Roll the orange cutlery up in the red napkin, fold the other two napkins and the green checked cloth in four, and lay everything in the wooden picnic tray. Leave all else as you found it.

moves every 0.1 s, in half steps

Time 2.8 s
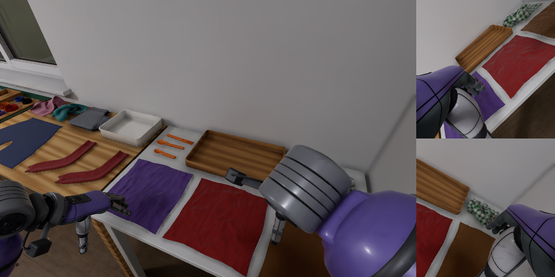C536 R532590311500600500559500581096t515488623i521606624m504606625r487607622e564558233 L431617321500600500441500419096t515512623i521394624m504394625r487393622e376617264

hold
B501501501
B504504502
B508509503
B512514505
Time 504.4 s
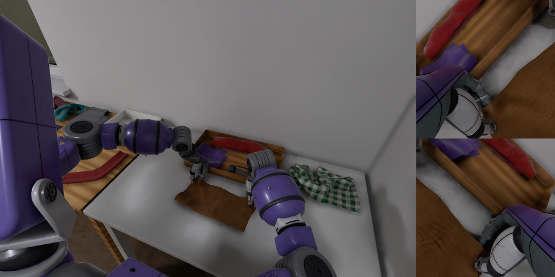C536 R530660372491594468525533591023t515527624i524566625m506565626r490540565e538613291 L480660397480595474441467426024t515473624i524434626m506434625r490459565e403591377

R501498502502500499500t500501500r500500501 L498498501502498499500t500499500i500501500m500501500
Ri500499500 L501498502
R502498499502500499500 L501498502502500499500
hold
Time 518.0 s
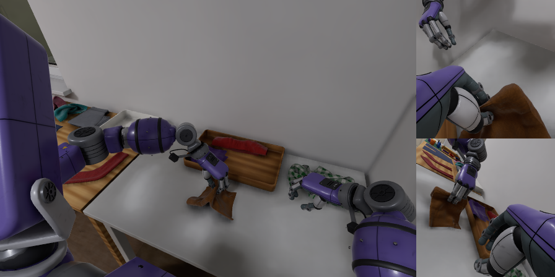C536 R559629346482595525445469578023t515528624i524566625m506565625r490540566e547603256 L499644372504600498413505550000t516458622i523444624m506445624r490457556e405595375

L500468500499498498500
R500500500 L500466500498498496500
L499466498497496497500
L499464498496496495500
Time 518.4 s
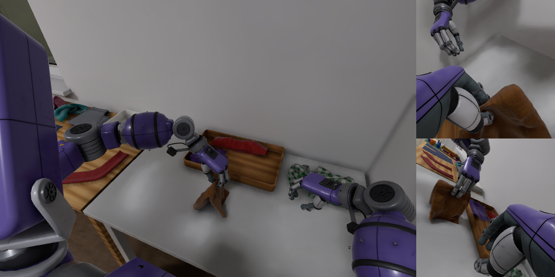C536 R559629346482595525445469578023t515528624i524566625m506565625r490540566e547603256 L499637372507600496412508547000t516458622i523444624m506445624r490457556e404593376

L501466497497496493500
L503468497497496493500
L502466495497496493500
L503466497495496493500
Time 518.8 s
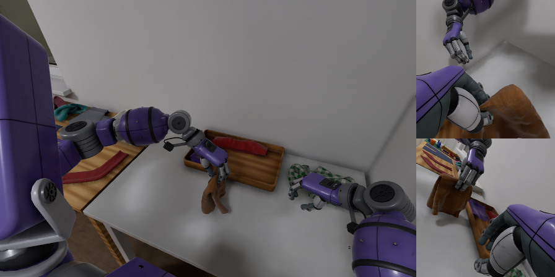C536 R559629346482595525445469578023t515528624i524566625m506565625r490540566e547603256 L500630371512599494411514544000t516458622i523444624m506445624r490457556e402591377

L503468497495496493500e490486502
L502470495497496493500
L501474497497496493500
L501480497498498494500
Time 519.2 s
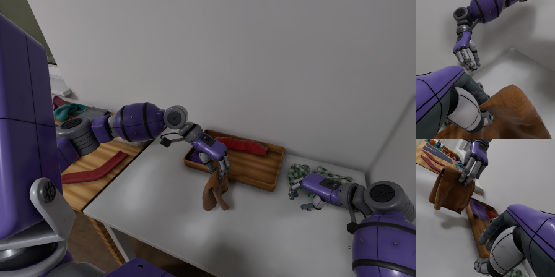C536 R559629346482595525445469578023t515528624i524566625m506565625r490540566e547603256 L500623370518598492411519541000t516458622i523444624m506445624r490457556e399589378

L501486497498498496500
L502490499
hold
hold
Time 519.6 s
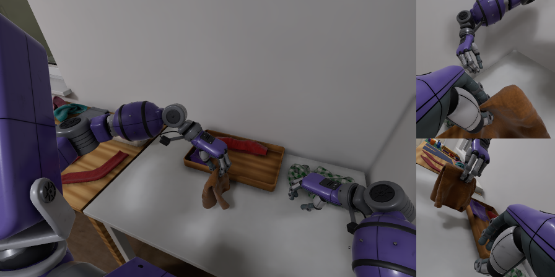C536 R559629346482595525445469578023t515528624i524566625m506565625r490540566e547603256 L501622370519598492411521541000t516458622i523444624m506445624r490457556e399588378

hold
hold
hold
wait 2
R502500499500502500500 L500498500
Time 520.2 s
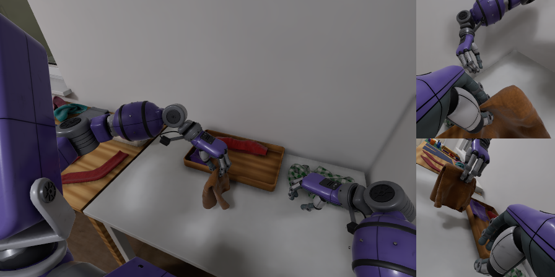C536 R559629346482595525445469578023t515528624i524566625m506565625r490540566e547603256 L501622370519598492411521541000t516458622i523444624m506445624r490457556e399588378

R506498498500506500500 L502496499499500498500
R511496495497510499500 L502494499
R516496496497514499500 L501492497499500498500
R521496493497520497500 L504488498498498496500
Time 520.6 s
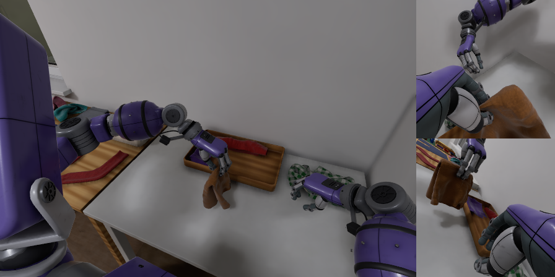C536 R560629346484596525450471582023t515528624i524566625m506565625r490540566e547602254 L501621370520598491411522541000t516458622i523444624m506445624r490457556e399588378

R530492489497526497500 L506486498498498496500
R535488485497530497500 L505484496498498496500
R538488482497532497500 L506482493498498496500
R543488480496532495500 L507482491498498496500
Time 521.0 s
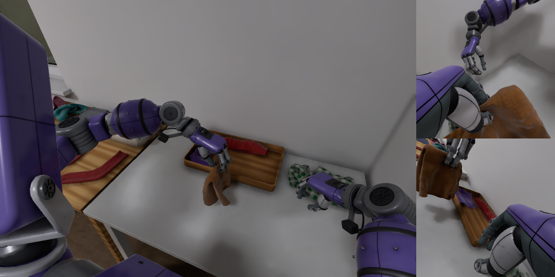C536 R564628346489596524462473589023t515528624i524566625m506565625r490540566e547599250 L501617371523597490411525539000t516458622i523444624m506445624r490457556e398588378

R504502494500500500500 L504504494501500502500 B500500500
L501512497
hold
hold
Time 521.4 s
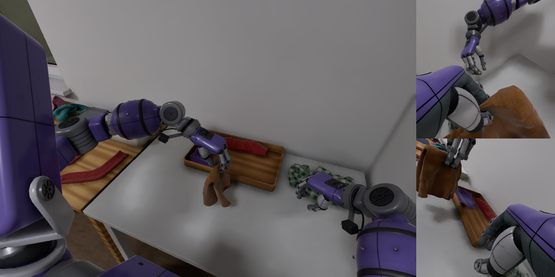C536 R563628346489596524462474589023t515528624i524566625m506565625r490540566e547599250 L501618370523597490411525539000t516458622i523444624m506445624r490457556e398588378

hold
R497500499
R492500501
R486500504
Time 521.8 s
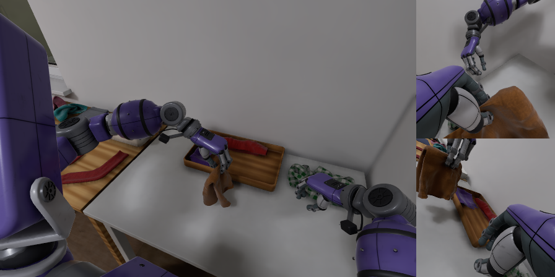C536 R563628346489596524462474589023t515528624i524566625m506565625r490540566e547599250 L502618370522597490411524539000t516458622i523444624m506445624r490457556e398588378

R487500505
hold
hold
hold
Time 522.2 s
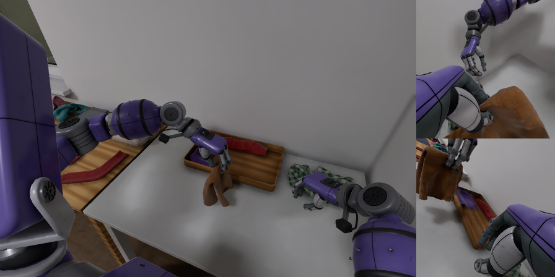C536 R561628346489596524462474589023t515528624i524566625m506565625r490540566e546599250 L502618370522597490411524539000t516458622i523444624m506445624r490457556e398588378

hold
hold
hold
hold
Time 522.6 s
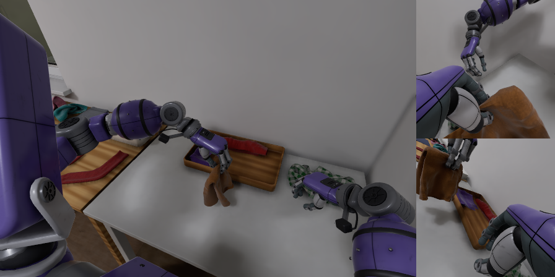C536 R561628347489596524462473589023t515528624i524566625m506565625r490540566e546599250 L502618370522597490411524539000t516458622i523444624m506445624r490457556e398588378

hold
hold
hold
hold
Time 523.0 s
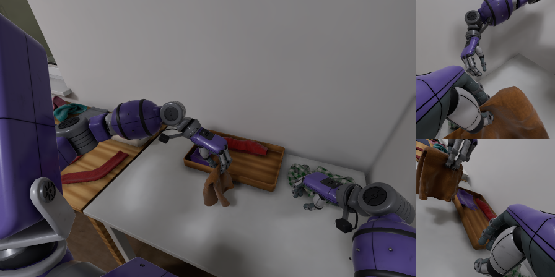C536 R561628347489596524462473589023t515528624i524566625m506565625r490540566e546599250 L502618370522597490411524539000t516458622i523444624m506445624r490457556e398588378

hold
hold
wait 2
R498500501500502500500 L500498500
R494498502499504498500 L500494500
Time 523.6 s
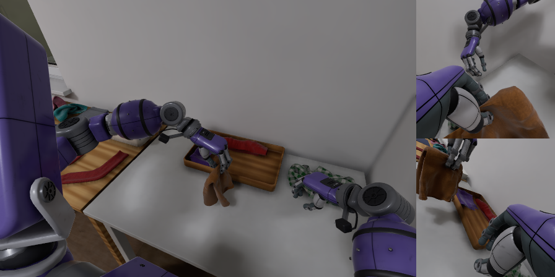C536 R561628347489596524462473589023t515528624i524566625m506565625r490540566e546599250 L502618370522597490411524539000t516458622i523444624m506445624r490457556e398588378

R488498503497506499500 L500486500499500498500
R483498505497508499500 L499480498
R479498507495512498500 L499476498498500496500
R477496507494516496500 L500470500498500494500
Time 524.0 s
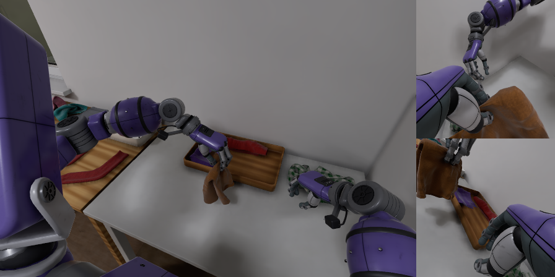C536 R558628347491597523467475591023t515528624i524566625m506565625r490540566e546598248 L502615370523597490411526539000t516458622i523444624m506445624r490457556e398587378

R475494508494516496500 L500468500498498494500
R473494509495516498500 L500468500
R476496510496514500500 L500474500500498496500
R482496508496510500500 L500480500
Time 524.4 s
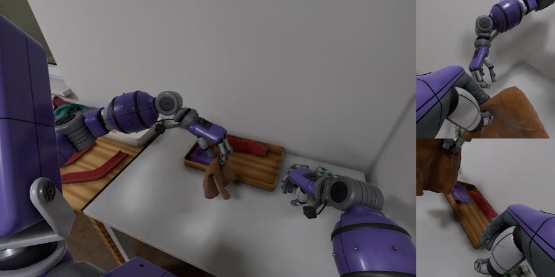C536 R552627349496598519479481596023t515528624i524566625m506565625r490540566e546596247 L502608370527596489412529537000t516458622i523444624m506445624r490457556e397585378

R487498505497508499500 L498486501499500498500
L500490500
R497500499500502500500
hold
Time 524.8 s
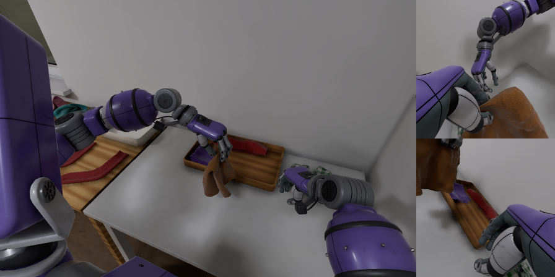C536 R551627350497598518482482597023t515528624i524566625m506565625r490540566e547596247 L502605370528595489412530537000t516458622i523444624m506445624r490457556e397584378

hold
hold
hold
hold
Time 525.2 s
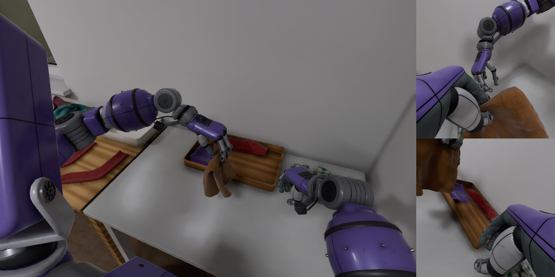C536 R551627350497598518482482597023t515528624i524566625m506565625r490540566e546596247 L502605370528595489412530537000t516458622i523444624m506445624r490457556e397584378

hold
hold
hold
B504500500
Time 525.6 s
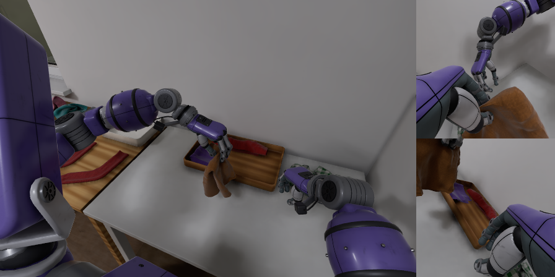C536 R551627350497598518482482597023t515528624i524566625m506565625r490540566e546596247 L502605370528595489412530537000t516458622i523444624m506445624r490457556e397584378

B515501500
R501502502 B531502500
B545503500
B552503500
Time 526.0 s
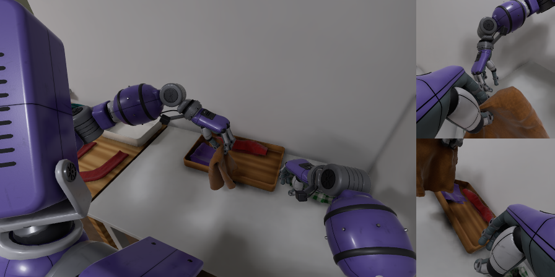C536 R555626360497598518482482597023t515528624i524566625m506565625r490540566e551596257 L506605380528595489412530537000t516458622i523444624m506445624r490457556e401584389

B554504500
B550503500
R499498498 B539503500
L498498496 B525502500
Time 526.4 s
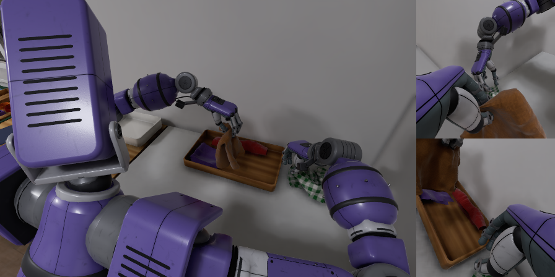C536 R562627379497598517482482597023t515528624i524566625m506565625r490540566e558596277 L513606399528595488412530537000t516458622i523444624m506445624r490457556e409584409

R498498494500500500500
R497494493
hold
hold
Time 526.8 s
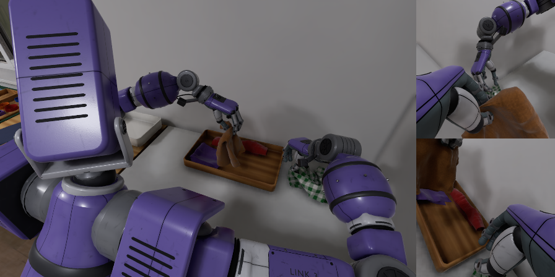C536 R563626382497598517482482597023t515528624i524566625m506565625r490540566e559596280 L514605402528595489412530537000t516458622i523444624m506445624r490457556e409584411

hold
hold
R499500498
hold
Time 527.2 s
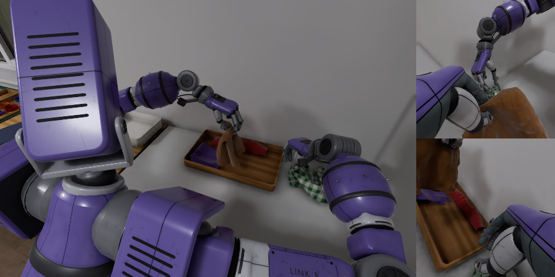C536 R563626382497598517482482597023t515528624i524566625m506565625r490540566e559596279 L514605402528595489412530537000t516458622i523444624m506445624r490457556e409584411

hold
hold
hold
hold
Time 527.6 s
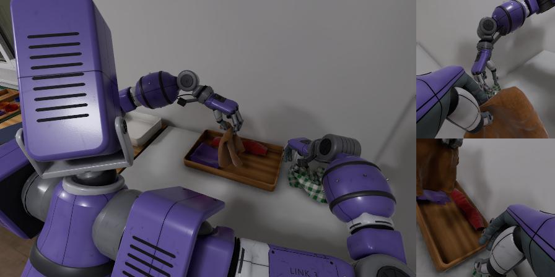C536 R563627382497598517482482597023t515528624i524566625m506565625r490540566e559596280 L514605402528595489412530537000t516458622i523444624m506445624r490457556e409584411

R504500498500502500500 L504500500
R508498499500504500500 L509500501499498498500
R516498496500508500500 L515500500
R523498493498512501500 L522500500499496498500
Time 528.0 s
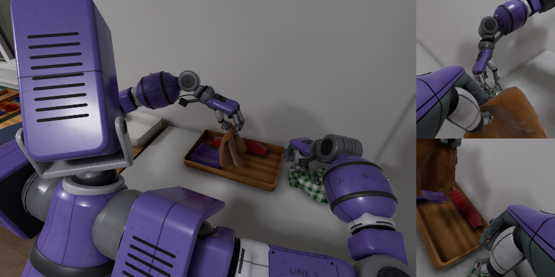C536 R565626382497598517485482597023t515528624i524566625m506565625r490540566e559595279 L516605402529595488412531536000t516458622i523444624m506445624r490457556e411585411

R533498491497516499500 L530500500498496496500
R539496490497518499500 L535500501498494494500
R541496489498520501500 L538500502498494494500
R542496487498522501500 L540500503498492494500
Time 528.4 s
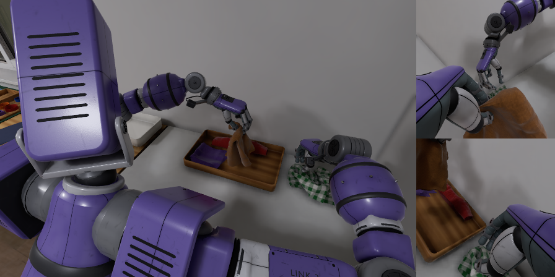C536 R573626380499599516499484599023t515528624i524566625m506565625r490540566e559594277 L523605403532594488412534532000t516458622i523444624m506445624r490457556e416585409

R542496487497520499500 L541500500500492494500
R543496489497520499500 L541502500500494494500
R543496489497522499500 L539502501498494494500
R543496489497522499500 L539502501498494494500e530498489
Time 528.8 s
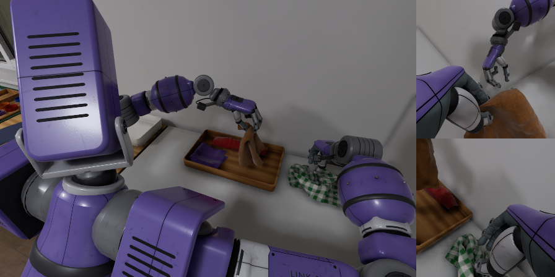C536 R582625377502599514514486598023t515528624i524566625m506565625r490540566e559593276 L532606403537592489412538527000t516458622i523444624m506445624r490457556e423586407

R541496489498520501500 L539500501500492494500
R537498489498520501500 L539502501500492494500
R535498490498520501500 L543504499498492494500
R532500489497518499500 L545504499498490496500
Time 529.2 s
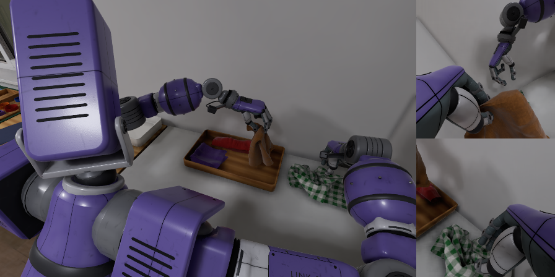C536 R590624374503599512529488595023t515528624i524566625m506565625r490540566e559593277 L541606403541591489412542522000t516458622i523444624m506445624r490457556e429586404

R528500488497516499500 L542506497500488496500
R526500489498516501500 L542508497500488496500
R524500490498516501500 L542510497500488496500e530490483
R524500490498516501500 L546510496500488496500e533482480
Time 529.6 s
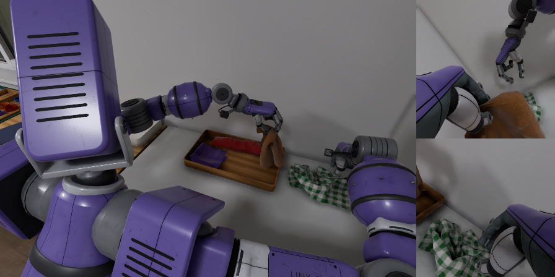C536 R596624372504599510540489591023t515528624i524566625m506565625r490540566e559593277 L551608402544590493412545514000t516458622i523444624m506445624r490457556e436586400

R524500490500518500500 L546508496500488496500e534486477
R524500490500518500500 L544508497500490496500e535494475
R524500490498516501500 L542508497500490496500e539500473
R524498490498516501500 L544508497500488496500
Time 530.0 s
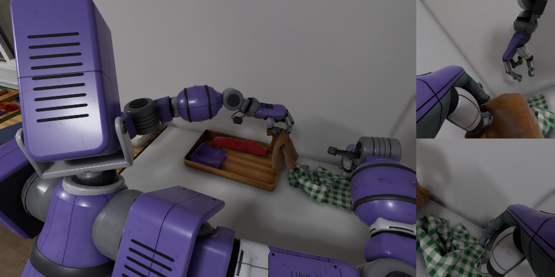C536 R601624370505599509550490586023t515528624i524566625m506565625r490540566e559592277 L559609402547588496412547508000t516458622i523444624m506445624r490457556e444584395

R522500491498516501500 L543510495501488497500
R521502489498514501500 L542510496501488497500
R518500492500512500500 L534506499500490496500
R515500494500510500500 L528506499501492497500
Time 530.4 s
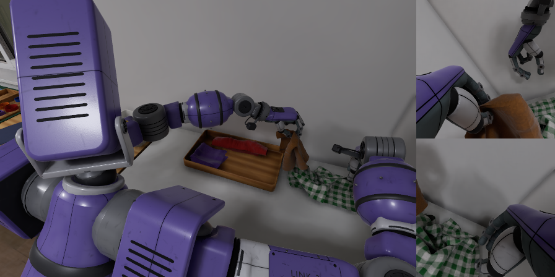C536 R606624367505600507560491579023t515528624i524566625m506565625r490540566e559593278 L569611401549587500413549500000t516458622i523444624m506445624r490457556e452585387

R511500495499508498500 L519504499
R507500497 L512502497499498498500
L506500500499498498500
hold
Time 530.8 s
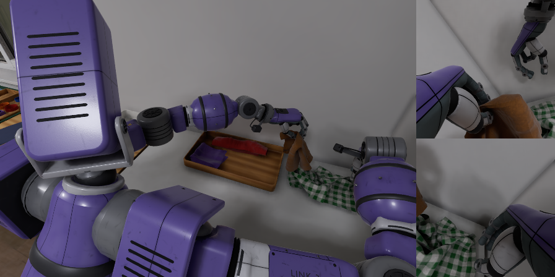C536 R608624367506600507563491577023t515528624i524566625m506565625r490540566e559593278 L572612400550587501413550498000t516458622i523444624m506445624r490457556e455586384

hold
hold
hold
hold
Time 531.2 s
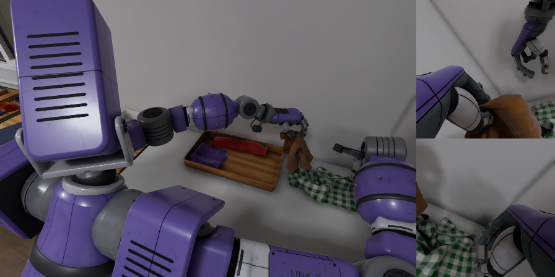C536 R608624367506600507563491577023t515528624i524566625m506565625r490540566e559593278 L572612401550587501414550498000t516458622i523444624m506445624r490457556e455586384

hold
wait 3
L500502500
L498506501
L498512501500502500500
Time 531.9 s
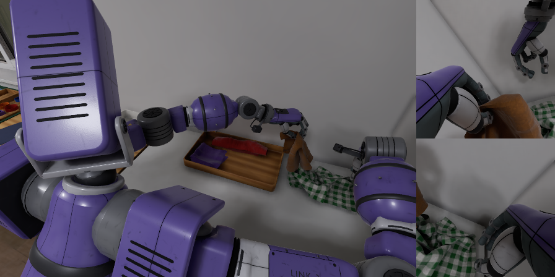C536 R608624367506600507563491577023t515528624i524566625m506565625r490540566e559593278 L572612401550587501414550498000t516458622i523444624m506445624r490457556e455586384

L496518502
L494524502500502500500
L493528503500502500500
L494530500
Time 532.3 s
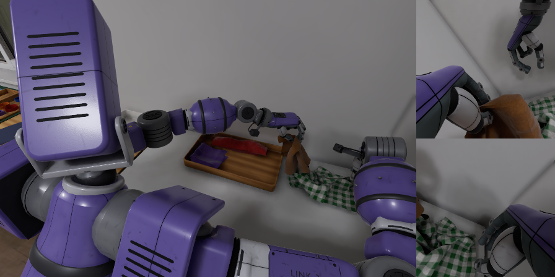C536 R608624367506600507563491577023t515528624i524566625m506565625r490540566e559593278 L571617401550586501414550499000t516458622i523444624m506445624r490457556e454589385

L494532500500504500500
L494532502
L493532505500502500500
L493530503500504500500
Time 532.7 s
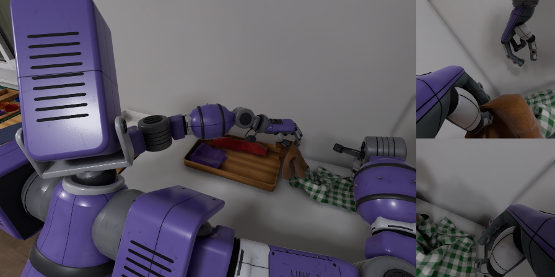C536 R608624367506600507563491577023t515528624i524566625m506565625r490540566e559593278 L570624402550586500414550501000t516458622i523444624m506445624r490457556e453594386

L490530502
L486528504501506502500
L485526506499508503500
L482524508499508503500
